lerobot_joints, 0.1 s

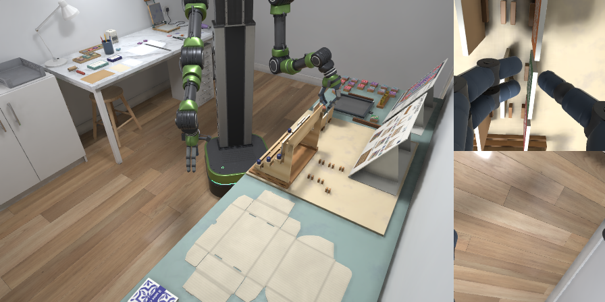R joints 10 54 21 2 -104 3, 691 -326 42, 19 -3 -98, 96 -22 19, 126, tips 0 -75 146, 12 74 147, -12 74 147. L joints 19 0 121 -16 -82 -157, 475 387 141, 3 1 -100, 71 70 3, 14, tips 0 16 145, 12 -15 147, -12 -15 147. Torso joints 603. Base. Camera 1759 -322 914, -78 11 -61, 16 99 -3
{"right_j1.pos": 10.1, "right_j2.pos": 53.6, "right_j3.pos": 21.1, "right_j4.pos": 1.9, "right_j5.pos": -103.6, "right_j6.pos": 2.7, "right_grip.pos": 100, "right_thumb_x.pos": 0.0, "right_thumb_y.pos": -74.9, "right_thumb_z.pos": 145.6, "right_index_x.pos": 11.5, "right_index_y.pos": 73.6, "right_index_z.pos": 146.7, "right_middle_x.pos": -11.5, "right_middle_y.pos": 73.6, "right_middle_z.pos": 146.7, "left_j1.pos": 18.8, "left_j2.pos": 0.3, "left_j3.pos": 120.7, "left_j4.pos": -16.5, "left_j5.pos": -82.0, "left_j6.pos": -157.1, "left_grip.pos": 11, "left_thumb_x.pos": 0.0, "left_thumb_y.pos": 16.3, "left_thumb_z.pos": 145.4, "left_index_x.pos": 11.5, "left_index_y.pos": -14.9, "left_index_z.pos": 146.6, "left_middle_x.pos": -11.5, "left_middle_y.pos": -14.9, "left_middle_z.pos": 146.5, "t1.pos": 602.8, "forward.pos": 0.0, "left.pos": 0.0, "turn_left.pos": 0.0}

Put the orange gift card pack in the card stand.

{"right_j1.pos": 10.1, "right_j2.pos": 53.7, "right_j3.pos": 20.9, "right_j4.pos": 1.9, "right_j5.pos": -103.5, "right_j6.pos": 2.7, "right_grip.pos": 100, "right_thumb_x.pos": 0.0, "right_thumb_y.pos": -74.8, "right_thumb_z.pos": 145.6, "right_index_x.pos": 11.5, "right_index_y.pos": 73.6, "right_index_z.pos": 146.8, "right_middle_x.pos": -11.5, "right_middle_y.pos": 73.6, "right_middle_z.pos": 146.8, "left_j1.pos": 24.8, "left_j2.pos": -0.6, "left_j3.pos": 118.6, "left_j4.pos": -13.2, "left_j5.pos": -79.5, "left_j6.pos": -161.8, "left_grip.pos": 11, "left_thumb_x.pos": 0.0, "left_thumb_y.pos": 16.8, "left_thumb_z.pos": 145.4, "left_index_x.pos": 11.5, "left_index_y.pos": -14.8, "left_index_z.pos": 146.6, "left_middle_x.pos": -11.5, "left_middle_y.pos": -14.3, "left_middle_z.pos": 146.8, "t1.pos": 602.8, "forward.pos": 0.0, "left.pos": 0.0, "turn_left.pos": 0.0}
